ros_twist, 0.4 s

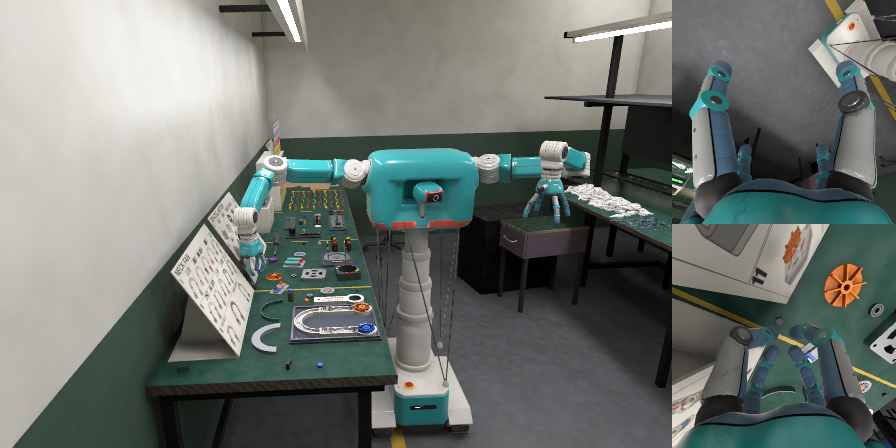R 323 -660 872, -14 5 -99, 26 97 1, 20, tips 0 -17 123, 17 0 123, 0 17 123, -16 0 123. L 394 359 1072, 0 0 -100, 0 -100 0, 126, tips 0 73 123, 73 0 123, 0 -73 123, -73 0 123. Base. Camera 1865 -401 1516, -96 3 -30, 3 100 -2

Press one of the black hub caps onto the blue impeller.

right_twist: {linear: {x: 0.002, y: -0.001, z: -0.038}, angular: {x: 0.00, y: 0.00, z: 0.00}}
right_gripper: {position: 0.020}
right_thumb: {thumb_x: 0.000, thumb_y: 0.000, thumb_z: 0.000}
right_index: {index_x: 0.000, index_y: 0.000, index_z: 0.000}
right_middle: {middle_x: 0.000, middle_y: 0.000, middle_z: 0.000}
right_ring: {ring_x: 0.000, ring_y: 0.000, ring_z: 0.000}
left_twist: {linear: {x: 0.000, y: 0.000, z: 0.000}, angular: {x: 0.00, y: 0.00, z: 0.00}}
left_gripper: {position: 0.126}
left_thumb: {thumb_x: 0.000, thumb_y: 0.000, thumb_z: 0.000}
left_index: {index_x: 0.000, index_y: 0.000, index_z: 0.000}
left_middle: {middle_x: 0.000, middle_y: 0.000, middle_z: 0.000}
left_ring: {ring_x: 0.000, ring_y: 0.000, ring_z: 0.000}
cmd_vel: {linear: {x: 0.000, y: 0.000}, angular: {z: 0.000}}
